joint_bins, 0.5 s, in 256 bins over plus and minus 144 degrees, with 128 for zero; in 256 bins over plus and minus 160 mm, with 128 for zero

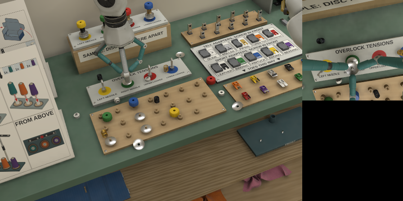R joints 49 102 -70 75 -76 70 4, 319 -720 21, 0 0 -100, -85 53 0, 22, tips 0 -17 167, 15 9 167, -15 9 167. Torso joints 350. Base. Camera 368 112 732, -10 -71 -70, -97 22 -9

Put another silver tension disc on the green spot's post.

128 128 128 128 128 128 128 10 128 128 128 128 128 128 128 128 128 128 128 128 128
